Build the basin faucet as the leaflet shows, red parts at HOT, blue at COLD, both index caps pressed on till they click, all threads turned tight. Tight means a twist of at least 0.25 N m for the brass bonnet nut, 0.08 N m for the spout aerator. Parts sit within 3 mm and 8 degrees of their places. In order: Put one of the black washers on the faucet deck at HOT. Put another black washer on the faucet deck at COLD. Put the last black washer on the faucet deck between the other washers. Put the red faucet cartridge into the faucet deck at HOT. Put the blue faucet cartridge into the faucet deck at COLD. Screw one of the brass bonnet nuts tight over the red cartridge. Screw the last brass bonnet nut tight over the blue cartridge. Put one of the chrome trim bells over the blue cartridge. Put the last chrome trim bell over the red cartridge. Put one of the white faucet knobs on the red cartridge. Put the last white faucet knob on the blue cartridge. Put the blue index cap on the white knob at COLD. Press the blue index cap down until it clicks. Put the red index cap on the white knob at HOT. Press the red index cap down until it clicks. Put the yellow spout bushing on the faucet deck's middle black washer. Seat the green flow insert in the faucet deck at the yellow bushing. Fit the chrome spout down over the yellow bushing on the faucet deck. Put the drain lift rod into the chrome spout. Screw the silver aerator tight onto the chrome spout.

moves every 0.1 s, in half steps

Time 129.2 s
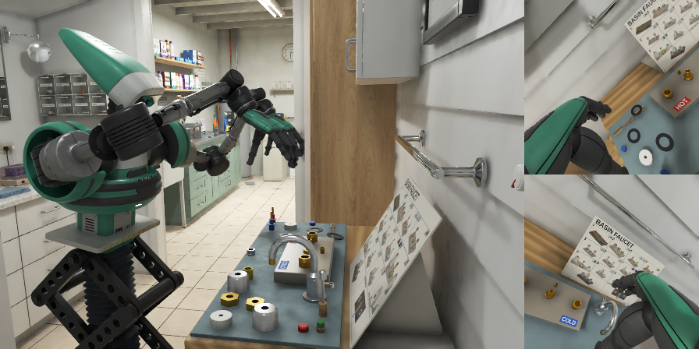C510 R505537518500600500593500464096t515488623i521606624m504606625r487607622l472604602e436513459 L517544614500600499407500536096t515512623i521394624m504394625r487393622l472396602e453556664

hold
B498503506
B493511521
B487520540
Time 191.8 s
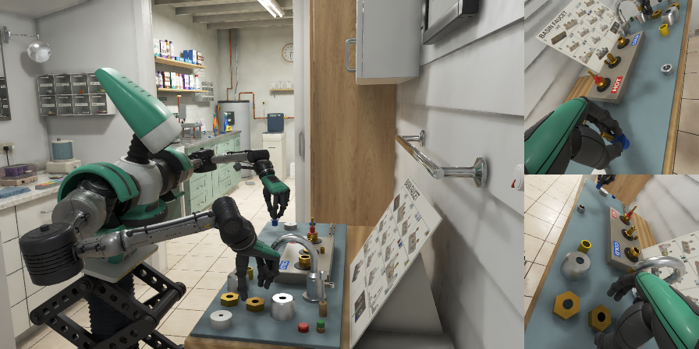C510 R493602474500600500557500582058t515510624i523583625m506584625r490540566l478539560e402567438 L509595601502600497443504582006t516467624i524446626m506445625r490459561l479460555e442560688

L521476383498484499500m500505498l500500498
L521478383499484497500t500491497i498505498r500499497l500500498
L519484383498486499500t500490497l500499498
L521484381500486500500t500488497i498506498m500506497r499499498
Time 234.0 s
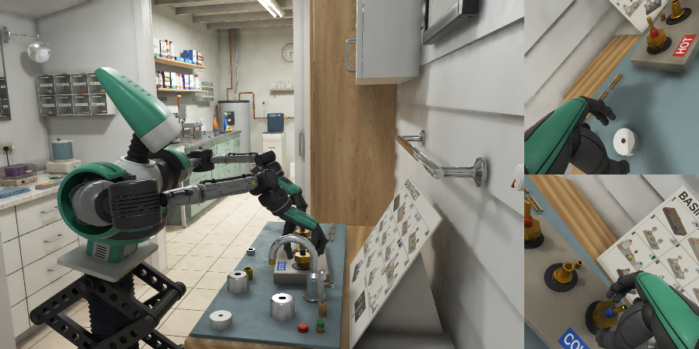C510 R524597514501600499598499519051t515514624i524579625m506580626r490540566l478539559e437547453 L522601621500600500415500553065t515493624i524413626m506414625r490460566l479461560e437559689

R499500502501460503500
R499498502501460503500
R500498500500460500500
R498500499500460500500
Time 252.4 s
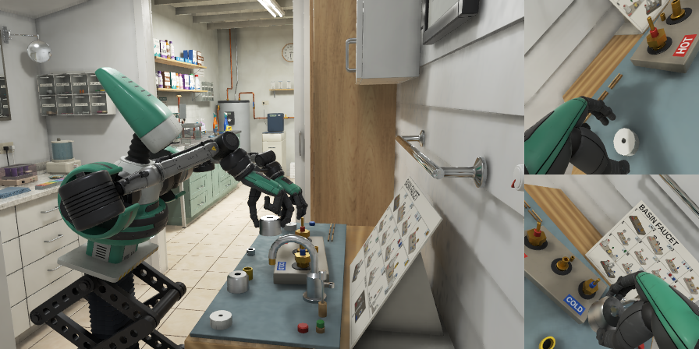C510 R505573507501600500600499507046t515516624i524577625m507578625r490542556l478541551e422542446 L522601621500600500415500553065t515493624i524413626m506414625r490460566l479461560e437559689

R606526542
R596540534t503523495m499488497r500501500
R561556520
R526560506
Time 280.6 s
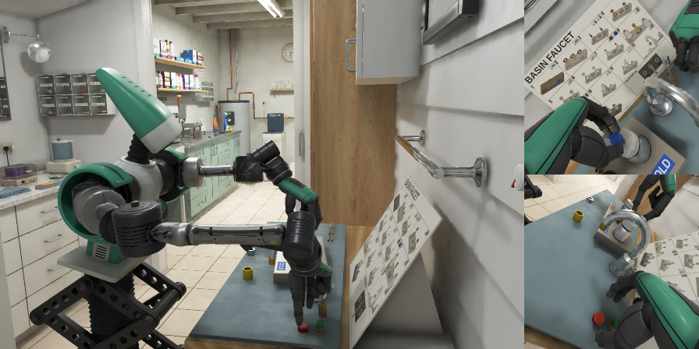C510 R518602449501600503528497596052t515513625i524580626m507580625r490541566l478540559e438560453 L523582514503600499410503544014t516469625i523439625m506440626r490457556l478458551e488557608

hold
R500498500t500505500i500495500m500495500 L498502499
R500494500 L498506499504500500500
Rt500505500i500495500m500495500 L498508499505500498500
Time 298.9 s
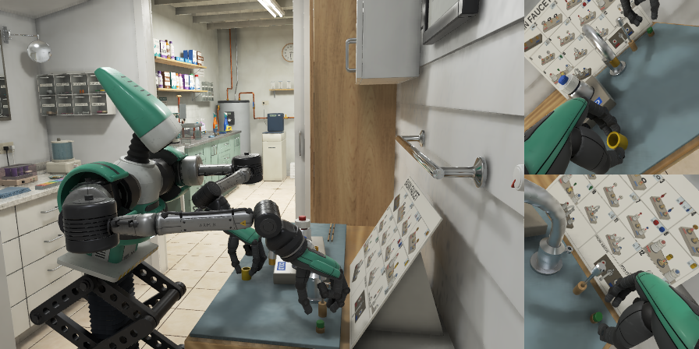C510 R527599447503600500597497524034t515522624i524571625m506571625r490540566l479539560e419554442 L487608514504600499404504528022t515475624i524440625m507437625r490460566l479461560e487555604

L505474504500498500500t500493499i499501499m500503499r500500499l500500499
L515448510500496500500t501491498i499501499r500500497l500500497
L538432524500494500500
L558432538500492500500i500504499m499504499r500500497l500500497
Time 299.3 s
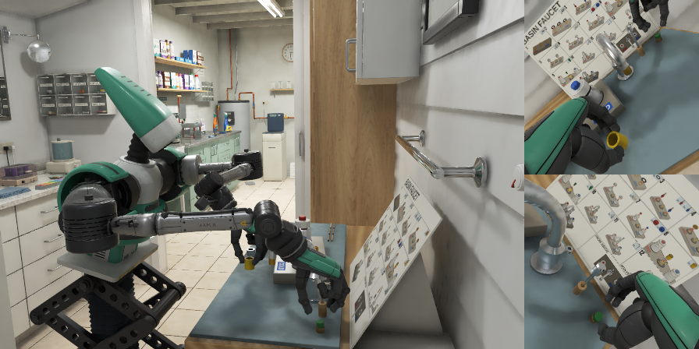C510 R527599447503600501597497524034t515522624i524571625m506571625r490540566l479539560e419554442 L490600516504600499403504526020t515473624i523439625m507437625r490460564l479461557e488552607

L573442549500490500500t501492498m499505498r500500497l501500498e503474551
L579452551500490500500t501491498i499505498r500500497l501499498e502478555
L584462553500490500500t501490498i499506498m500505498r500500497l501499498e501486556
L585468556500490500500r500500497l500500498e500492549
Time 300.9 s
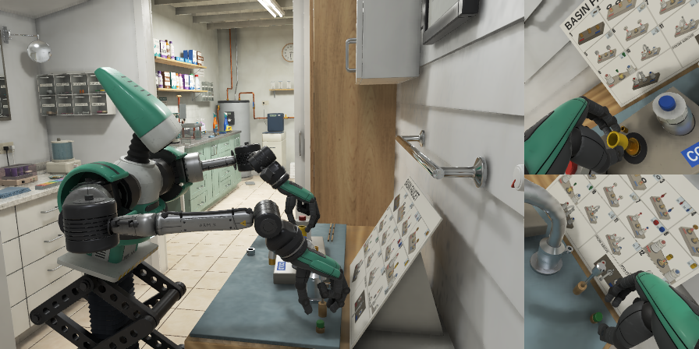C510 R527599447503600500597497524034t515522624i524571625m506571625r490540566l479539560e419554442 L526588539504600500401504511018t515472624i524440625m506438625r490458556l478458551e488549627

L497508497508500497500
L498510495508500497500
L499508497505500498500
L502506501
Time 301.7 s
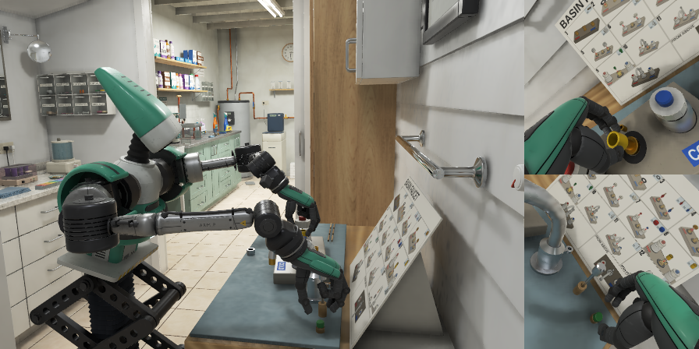C510 R527599447503600500597497524034t515522624i524571625m506571625r490540566l479539560e419554442 L526591539506600505401505511018t515472624i524440625m506438625r490458556l478458551e488549625

L500504500
L498506499
L498510499
L498512499
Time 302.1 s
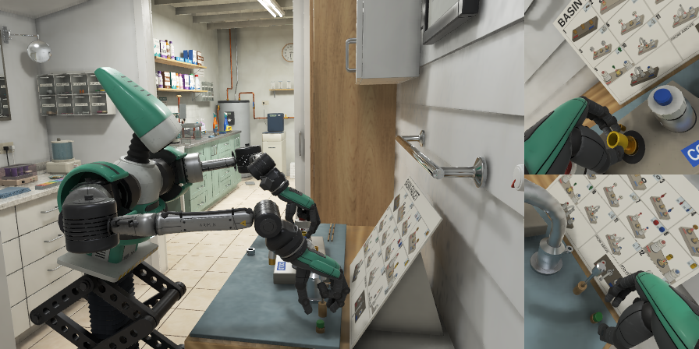C510 R527599447503600500597497524034t515522624i524571625m506571625r490540566l479539560e419554442 L526592539506600505401505511018t515472624i524440625m506438625r490458556l478458551e488550625

L498512499
L500510500
L500510500
L499512502
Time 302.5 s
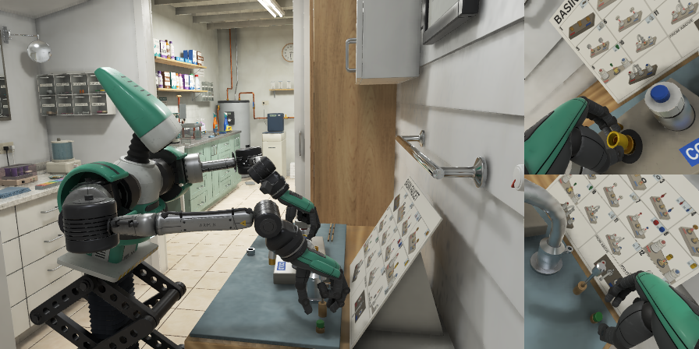C510 R527599447503600500597497524034t515522624i524571625m506571625r490540566l479539560e419554442 L526595538506600505401505511018t515472624i524440625m506438625r490458556l478458551e488551625

L499512502
L500510500
L500510500
L498510499
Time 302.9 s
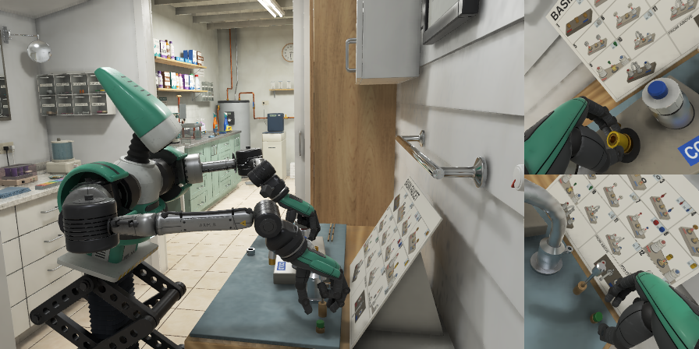C510 R527599447503600500597497524034t515522624i524571625m506571625r490540566l479539560e419554442 L526597539506600505401505511018t515472624i524440625m506438625r490458556l478458551e489552625

hold
hold
R499512502i500498500m500499500 L500504500t501489497m500505498r500499500
R499526502t500504500i500495500m500495500 Lt500495499i499502499m500502499
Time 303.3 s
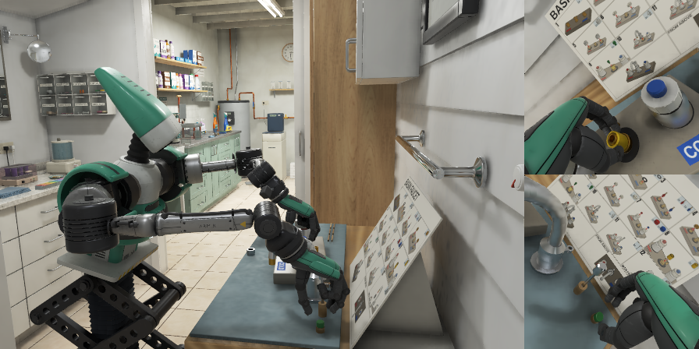C510 R527601448503600500597497524033t515522624i524570625m506571625r490540566l479539560e419555442 L526597538506600504401505511018t515473624i524440625m506438625r490458556l478458551e489553625

R497534501i500495500 L500502500t500501500i500499500m500499500r500501500
R497530501t500504500i500495500m500495500 L500500500r500501500e500492500
R499522502t500504500i500495500m500495500 L499496502t500502500i500498500m500498500
R500514500i500495500m500495500 L499490502t500502500i500497500m500498500
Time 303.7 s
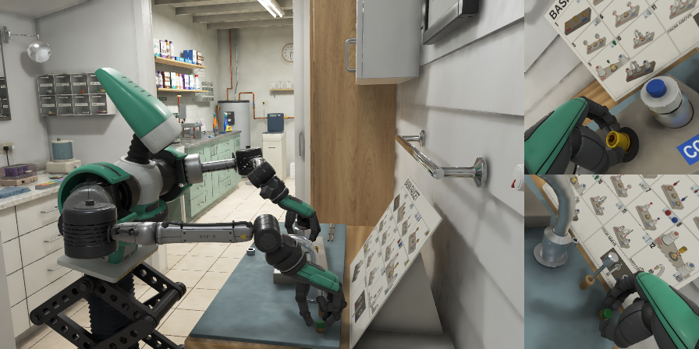C510 R526607448503600501597497524021t515528624i524563626m506564625r490540566l479539560e419557442 L526597539505600505401505511023t514475624i524438625m506436625r490458556l478458551e489552625

Rt500504500i500495500m500495500 L497470503497508503500t500504500i500494500m500495500
Rt500504500i500495500m500495500 L491456507494516504500t501509500i500488500m500489500r500502503l500501501
Rt500504500i500494500m500495500 L477456515489526506500t501507500m500489500r500501506l501502505
Rt500504500i500494500m500495500 L466468521486532509500t500504500m500493500l500502504
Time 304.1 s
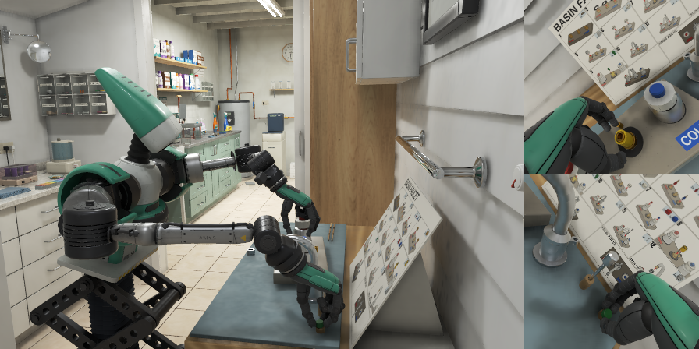C510 R526607448503600501597497524011t515531624i524557626m506558625r490540566l479539560e419557442 L523590540502600499403503524041t515482624i524426625m506425625r490460560l479460554e488551631

Rt500504500i500494500m500495500 L457482526485536511500i500497500r500500503l501502504
Rt500503499i499498499m500499499 L452494528487536512500r500500502l501502503
Rt501508498i498497498m500498498r500500498l500500498 L450502529487536512500r500500502e477518573
R498496499t501512496i498496497m500496497r500500497l501500497 L448506529485536511500r500500502l500500502e473520573
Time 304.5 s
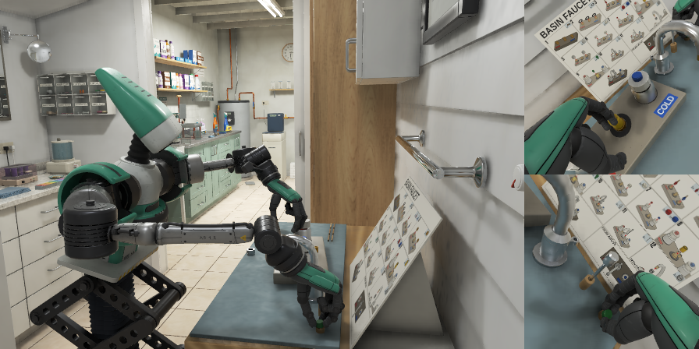C510 R526607448503600501597497524009t515533624i524556626m506557625r490540565l479539559e419557442 L513589545493599490412498547043t515482624i524424625m506424625r490460564l479462557e484554645

R500476500 L447510531485536511500r500500502e470522570
R499448502t501511497i499493498m500494498r500500497l501501497 L447516531487538512500r500500502
R499416502r500500497 L449518531487538512500l500500501
R500396504l500500498e502466505 L450520529485536511500
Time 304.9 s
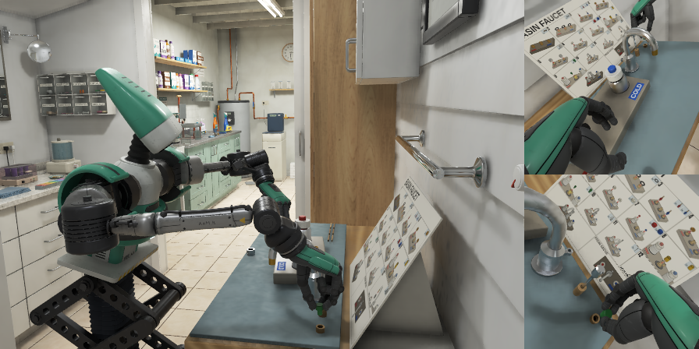C510 R526595448503600501597497524008t515533624i524555626m507557625r490540561l479540555e419555442 L502592551482597483427498569043t515482624i524424625m506424625r490460566l479462559e478559658

R501390520r500500497l500500498e508464507 L450524529485536511500l500499501
R501398541e507464509 L450528528487536512500
R500414565i499495498r500501497l500501498e513470510 L454532525487536512500
R501428584e511470511 L461530523487536510500
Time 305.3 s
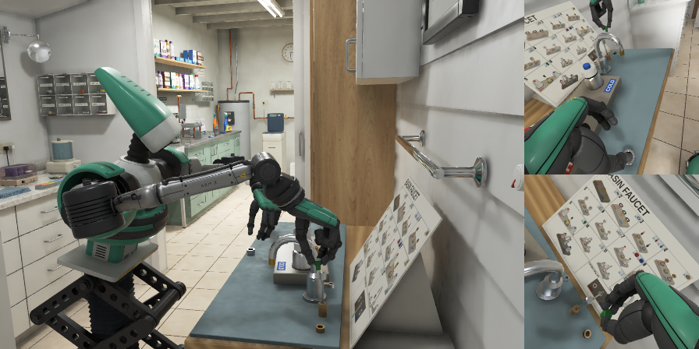C510 R526576457503600501597497524008t515533624i524555626m507557625r490541558l479540553e421548444 L491598556470593480447501585043t515482624i524424625m506424625r490460566l479461559e471564668

R499448599500500500500e515476510 L472530517487530510500
R501454606m499494497r499501498l500501498e516474513 L483522510491524507500
R499470610e522480515 L492516503
R499474611e527476519
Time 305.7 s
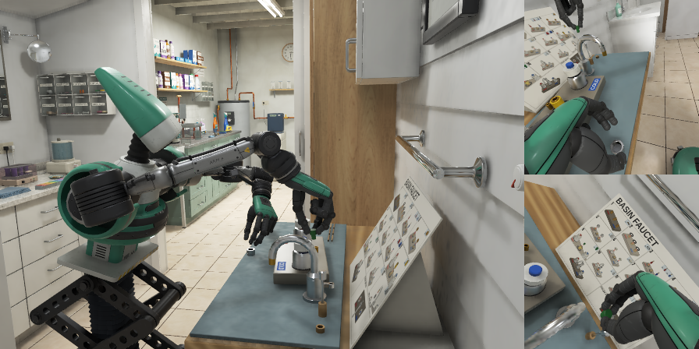C510 R526568479503600500597497524008t515533624i524555625m506557625r490542556l478541551e424543447 L488602558463591480459504591043t515482624i524424625m506424625r490460566l479461559e468567670

R498486613r500502499e528476522 L500502500
R500488614 L500500500500500500500
R500498614
R500502614
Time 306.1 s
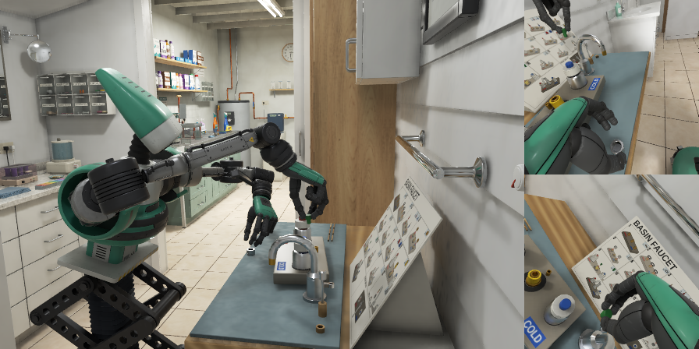C510 R526566502503600500597497524008t515533624i524555625m506557625r490543556l478541551e431538452 L488602558463591480459504591043t515482624i524424625m506424625r490460566l479461559e468568670

R498512613
R499518611501500498500e543484539
R499528610e539480542
R499538605 L499498502
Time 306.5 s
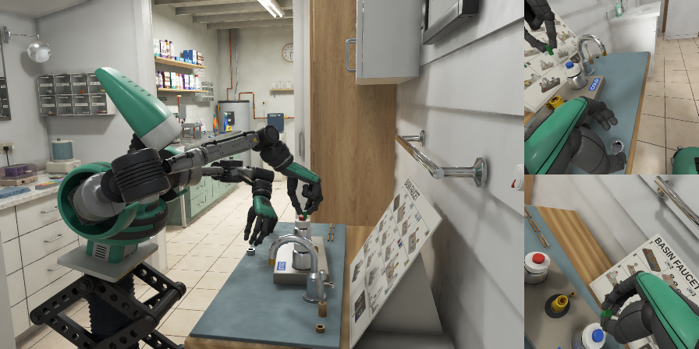C510 R526571524503600501597497524008t515533624i524555625m506557625r490543556l478541551e439535459 L488602558463591480459504591043t515482624i524424625m506424625r490460566l479461559e468568670

R498558596
R500568582
R499570556
R499558530
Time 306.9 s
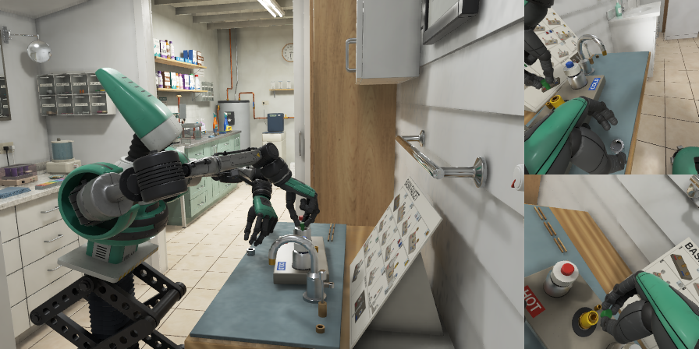C510 R526584539503600500597497524008t515533624i524555625m506557625r490543556l478541551e447537466 L488602559463591480459504591043t515482624i524424625m506424625r490460566l479461559e468568670

R498536510
hold
hold
hold
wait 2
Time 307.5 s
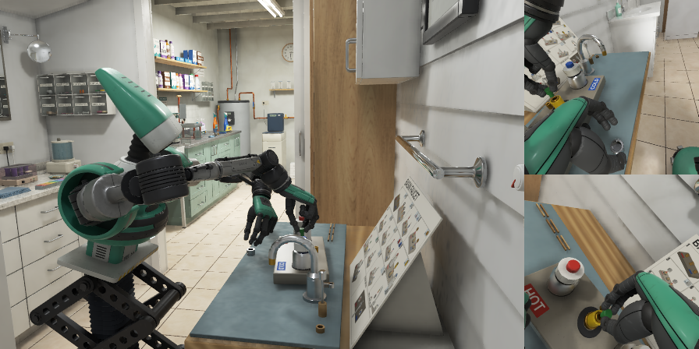C510 R526587540503600501597497524008t515533624i524555625m506557625r490543556l478541551e448538467 L488602558463591480459504591043t515482624i524424625m506424625r490460566l479461559e468568670

R502502501500500511500e506492511
R502506501498500521500
R504508501497500518500
R502508501 L500500500
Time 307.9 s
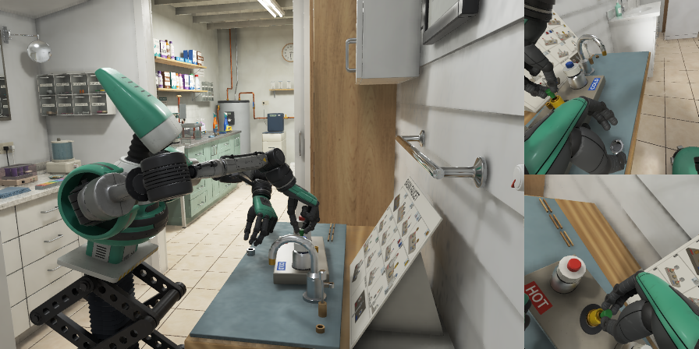C510 R526588540494600500597506524008t515533624i524555625m506557625r490543556l478541551e450538470 L488602558463591480459504591043t515482624i524424625m506424625r490460566l479461559e468568670

R501504498
R501502496
R501504498
hold
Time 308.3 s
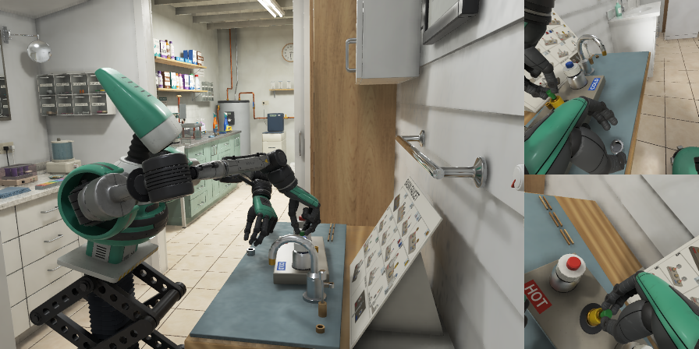C510 R527589539493600500597507524008t515533624i524555625m506557625r490543556l478541551e450538470 L488602558463591480459504591043t515482624i524424625m506424625r490460566l479461559e468568670

R500506500
R500506500
R497506501
hold
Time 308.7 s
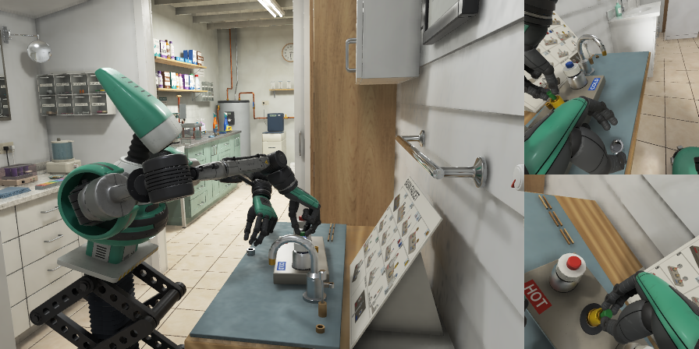C510 R527590539493600500597507524008t515533624i524555625m506556625r490543556l478541551e450539470 L488602558463591480459504591043t515482624i524424625m506424625r490460566l479461559e468568670

hold
hold
Rt501519494i498491497m500492497r500500501l500500501
Rt502527489i497487495m499488494
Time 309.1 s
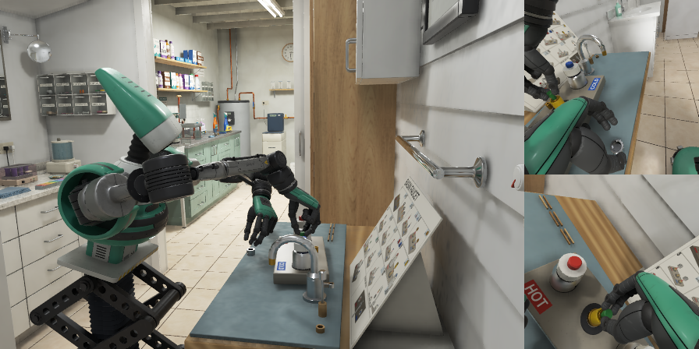C510 R527590540493600500597507524007t515533624i524555625m506556625r490543556l478541551e450539470 L488602558463591480459504591043t515482624i524424625m506424625r490460566l479461559e468568670

Rm499487494
R500506500t503527488i496486494m499486493
R500512500t503526489m500485493r500500499l500500499
R500518500m501484492
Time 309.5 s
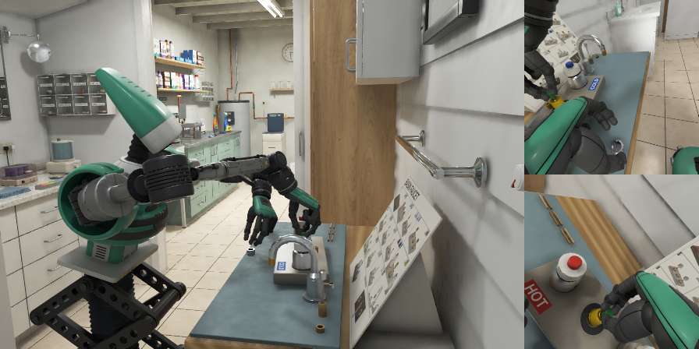C510 R527590540493600500597507524003t515537623i525553625m504557625r490543557l478541551e450539470 L488602558463591480459504591043t515482624i524424625m506424625r490460566l479461559e468568670

R500520500
R501526498
R500528500m497485493
R500534500
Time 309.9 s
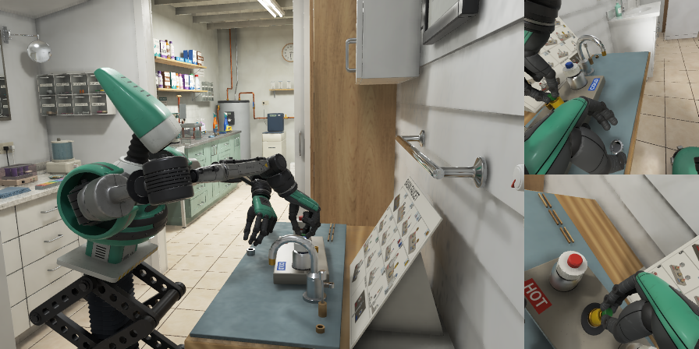C510 R527592539494600500597506524004t516536623i526552625m508558626r490543556l478541551e451540470 L488601558463591480459504591043t515482624i524424625m506424625r490460566l479461559e468568670

R500536500
R501540498
hold
R501538496
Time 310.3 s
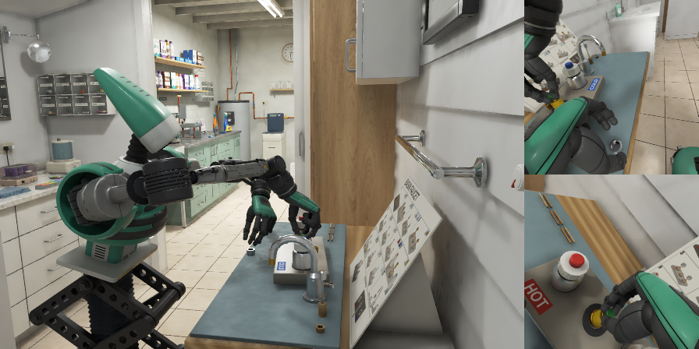C510 R527593540495600500597505524003t516535624i524550624m504556623r490543556l478541551e451540470 L487601559463591480459504591043t515482624i524424625m506424625r490460566l479461559e468568670

hold
hold
R500516496t501521492i497493497m501491497
R499502497t500507498i499498499m500497499
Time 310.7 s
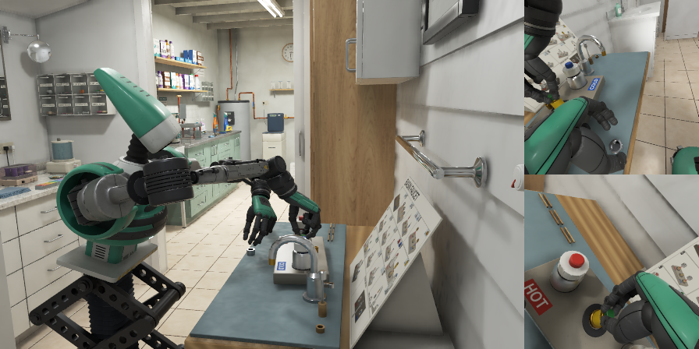C510 R527593540495600500597505524003t516535624i524550624m505556623r490543556l478541551e451540470 L488602559463591480459504591043t515482624i524424625m506424625r490460566l479461559e468568670

R501500498t500499500i500500499m500500499
Rt500499500i500500499m500501500
R499500497t500499500i500502500m500501500
Rt500498500i500502500m500502500
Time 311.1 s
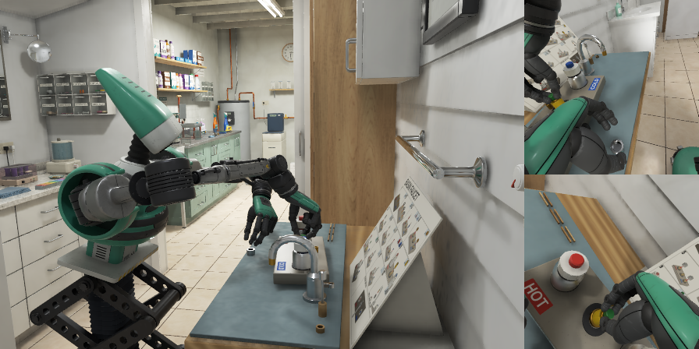C510 R527593540493600500597507524008t517532624i525552624m504557624r490543556l478541551e451540470 L488602558463591480459504591043t515482624i524424625m506424625r490460566l479461559e468568670

Rt500496500i500506500m500504500r500499501l500499501
Rt499497500i500510501m501507501r500499502
Rt499499500i500511501m501507501r500498506l500499504
R498490499501500496500t499502500i499506501m501501501r500500505l501499504
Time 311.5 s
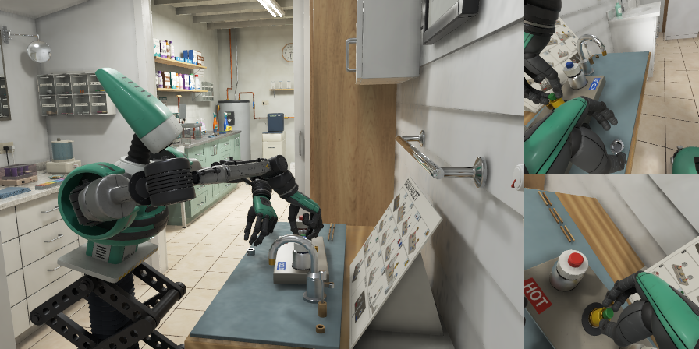C510 R527593539493600500597507524019t516529624i525562625m505564624r490542558l477540552e451540470 L488602558463591480459504591043t515482624i524424625m506424625r490460566l479461559e468568670

R494474500501500487500i499500500r500499503l502498504e487482490
R492470499501500486500i499498500r500500502l501499505
R494480500m501499500r500500502
Rr500500502
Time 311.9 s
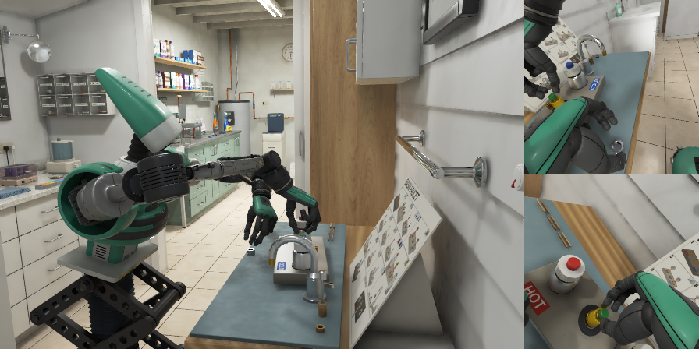C510 R526588539500600500597500524016t515531624i524562625m506563625r490541563l479539558e448538468 L488601558463591480459504591043t515482624i524424625m506424625r490460566l479461559e468568670

Rr500500502
Rr500500502
Rt500502500i500498500m500498500r500499502
Rt500504500i500496500m500496500
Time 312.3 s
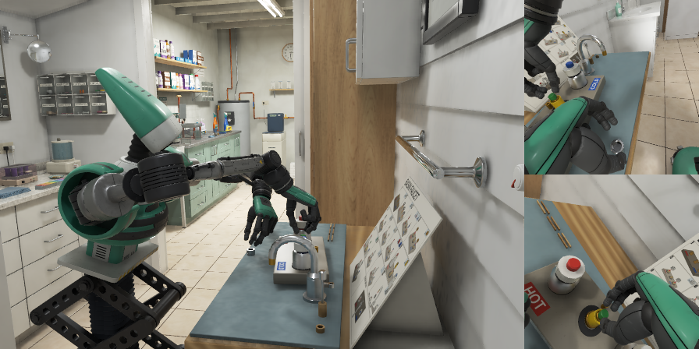C510 R526588539500600500597500524016t515531624i524562625m506562625r490541565l478539559e448538468 L488602558463591480459504591043t515482624i524424625m506424625r490460566l479461559e468568670

Rt500504500m500496500
Rt500504500i500496500m500496500
Rt500504499i500498500
R500500500t502521491i498490496m499490495r500500498l501500499
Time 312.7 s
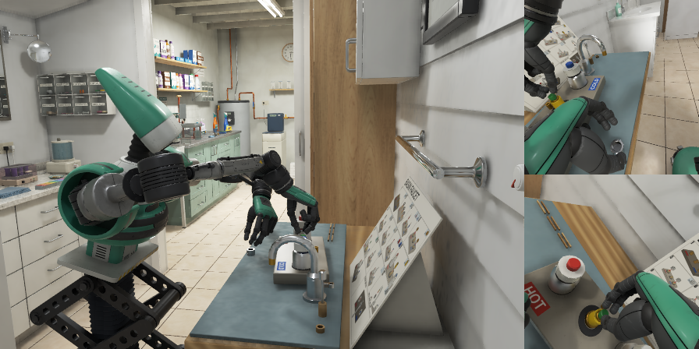C510 R526588539500600500597500524006t516536624i524557625m506557625r490540566l478539559e449538468 L488602558463591480459504591043t515482624i524424625m506424625r490460566l479461559e468568670

Rt500503499i500499499m500499499r499500500l501500500
Rt501515494i498492497m499493497r500500499l500500499
Rt501506498i499496499m500498499r500500497l501500497
Rt501508497i499495499m500496499
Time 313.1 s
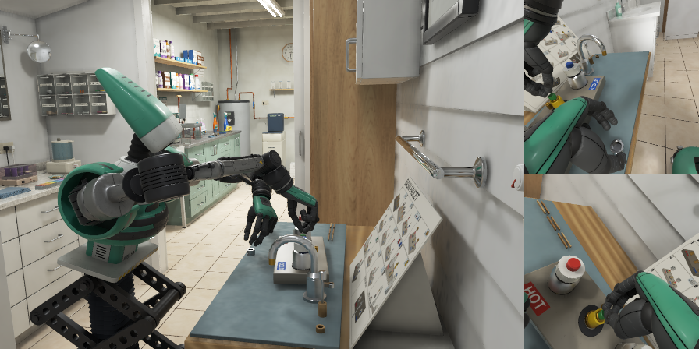C510 R526588539500600500597500524000t516546621i523554624m506552623r490540564l479539558e449538468 L488602558463591480459504591043t515482624i524424625m506424625r490460566l479461559e468568670

Rt499491503i501504501m501504502r500500502l500500502
Rt500495502i501502501m500502502r500500502l500500502
R500502500t499493503m500503502r500500503l500500503
R500510500498500499500t500503499i500498499m500498499r500500501l500500501
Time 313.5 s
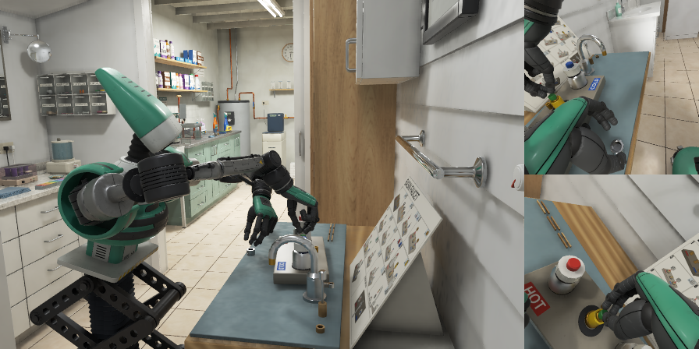C510 R526588539500600500597500524001t515540623i524556625m506555625r490540565l479539559e449538468 L488602558463591480459504591043t515482624i524424625m506424625r490460566l479461559e468568670

R502520501t502516494i498492497m500492496r500501498l500501498
R501524503t500498501i500500501m500501501r500500501l500500501
R500524500t500496501i500504501r500500501l500500501
R502532501t501503499i500501500m500501500r499500500l501500500
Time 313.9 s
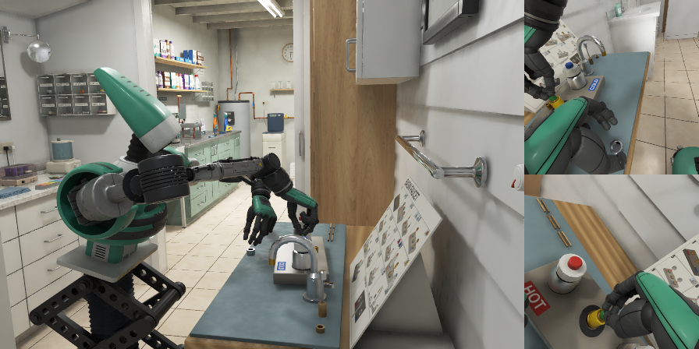C510 R527590540501600500597499524000t514542623i523555625m506552623r490540566l479539559e449539468 L488601558463591480459504591043t515482624i524424625m506424625r490460566l479461559e468568670

R503538499t502509497i499496498m500498499r500500497l501500497
Rt502511496i499494498
Rt503517493i499493497m499495498r500500497l501500497
Rt503517493m499494498r500500497
